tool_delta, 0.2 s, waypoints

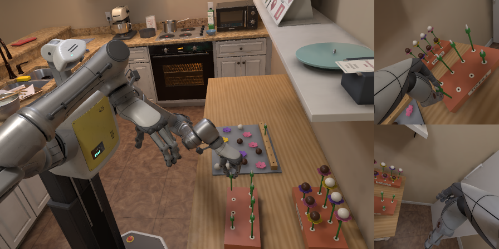R -124 428 577, 0 100 0, 81 0 -59, 104, tips 9 -10 133, 25 112 135, 7 113 135, -11 113 131. L 101 822 881, 1 100 0, -92 1 40, 3, tips 16 -36 134, 18 -62 135, 7 -48 68, -11 -47 60. Base. Camera 1776, -6 53 85, 99 11 0

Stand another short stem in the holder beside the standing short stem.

R500500500500500500500t500500500i500500500 L552493500499501506497t502484495i502516494m500500500r500500500 B500500500
